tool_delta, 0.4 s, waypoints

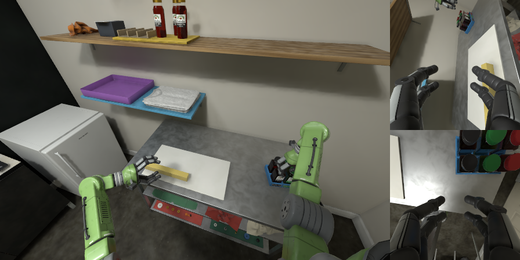R 446 604 395, 0 100 -2, 99 0 -11, 36, tips 18 -26 146, 18 26 146, -18 26 146, -18 -26 147. L -187 589 411, 84 22 49, -5 94 -34, 64, tips 19 40 147, 18 -40 146, -18 -40 146, -18 40 146. Base. Camera 831, 0 65 76, 100 0 0

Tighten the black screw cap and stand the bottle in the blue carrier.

done
